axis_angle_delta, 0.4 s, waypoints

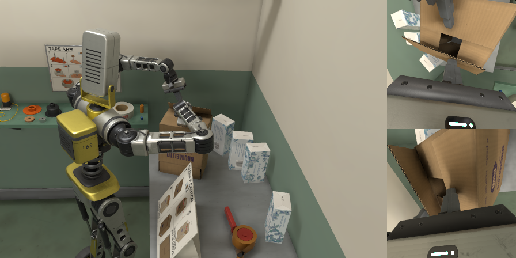R 480 -75 342, 54 40 -74, -59 -45 -67, 0. L 512 15 397, 26 -31 -91, -55 73 -40, 0. Base. Camera -600 -1294 1400, 56 61 -56, 76 -65 7

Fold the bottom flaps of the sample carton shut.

right position: 0.1 0.0 -0.5; rotation: -0.23 0.91 -0.35 0.4
left position: -2.6 -2.3 -3.5; rotation: -0.83 0.52 -0.21 0.8
base: 0.0 0.0 0.0
